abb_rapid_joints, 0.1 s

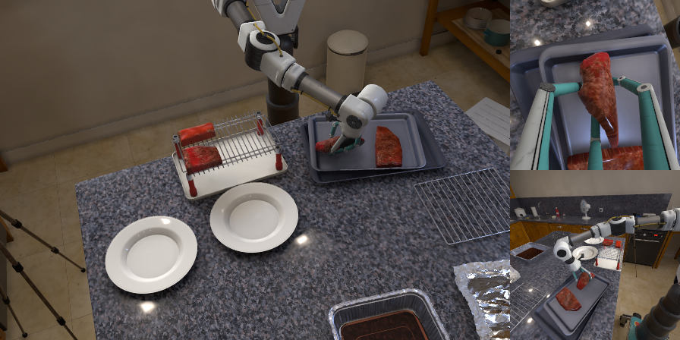R joints 82 -7 -102 38 -84 100 93, 530 75 26, -30 -25 -92, -67 74 2, 13, tips 0 -10 198, 19 16 202, -2 3 198. Torso joints 456. Base. Camera 1710 -300 1258, -68 6 -73, 16 98 -7
MoveAbsJ [82.4,-7.0,-102.2,38.2,-83.9,99.5,92.9], vmax, fine, tool0;
g_MoveTo 12.6;
Set_thumb [0.0,-9.7,198.0];
Set_index [19.2,15.6,202.1];
Set_middle [-2.4,2.7,197.6];
Set_torso [455.5];
Set_base [0.0,0.0,0.0];

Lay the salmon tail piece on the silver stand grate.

MoveAbsJ [82.5,-7.0,-103.0,39.9,-85.9,96.3,91.4], vmax, fine, tool0;
g_MoveTo 0.0;
Set_thumb [0.0,-9.7,199.0];
Set_index [9.7,5.7,198.5];
Set_middle [-4.7,2.5,198.3];
